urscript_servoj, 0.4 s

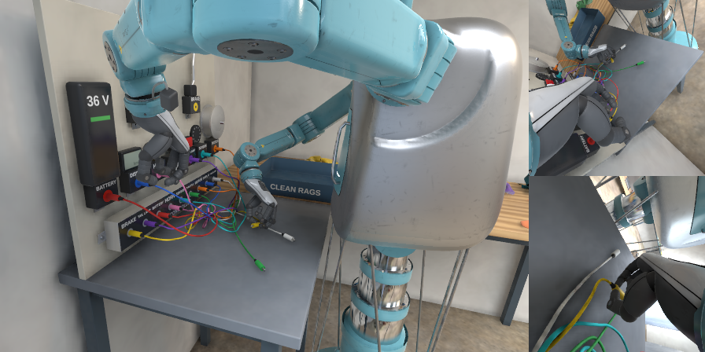R joints 55 24 -81 85 -82 67 59, 354 -9 21, 15 41 -90, -94 34 0, 1, tips 17 35 106, 18 57 109, 7 45 61. L joints 114 66 -113 107 109 -67 -66, 438 313 240, 18 28 -94, 13 94 31, 13, tips 18 -28 106, 18 -66 108, 6 -44 74. Torso joints 338. Base. Camera 119 744 429, 27 -92 -30, -96 -29 4
servoj([0.9610, 0.4216, -1.4053, 1.4820, -1.4272, 1.1725, 1.0241]) # right
rq_move(253) # right
set_thumb([0.017, 0.035, 0.106]) # right
set_index([0.018, 0.057, 0.109]) # right
set_middle([0.007, 0.045, 0.061]) # right
servoj([1.9944, 1.1555, -1.9651, 1.8714, 1.9062, -1.1728, -1.1597]) # left
rq_move(222) # left
set_thumb([0.018, -0.028, 0.106]) # left
set_index([0.018, -0.066, 0.108]) # left
set_middle([0.006, -0.044, 0.074]) # left
set_torso([0.338])
set_base([0.000, 0.000, 0.0000])

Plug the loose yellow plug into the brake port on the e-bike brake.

servoj([0.9703, 0.4472, -1.3961, 1.5298, -1.4302, 1.1584, 1.0786]) # right
rq_move(255) # right
set_thumb([0.019, 0.046, 0.101]) # right
set_index([0.021, 0.045, 0.101]) # right
set_middle([0.007, 0.045, 0.062]) # right
servoj([1.9947, 1.1556, -1.9651, 1.8726, 1.9056, -1.1727, -1.1585]) # left
set_index([0.018, -0.067, 0.108]) # left
set_middle([0.006, -0.044, 0.075]) # left
set_base([0.000, 0.000, -0.0001])
